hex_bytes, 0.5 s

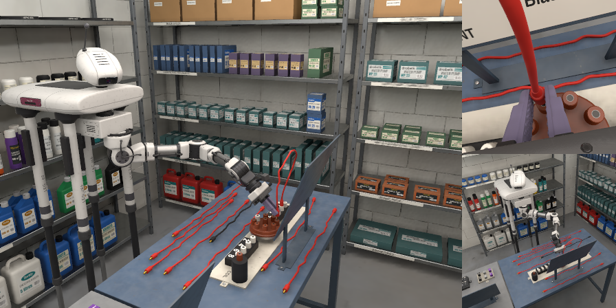R 177 711 1410, 65 68 -34, -46 0 -89, 15. Base. Camera 835, 0 31 95, 100 1 0

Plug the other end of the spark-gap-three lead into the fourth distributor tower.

7AE80584D800800800FFE800800800
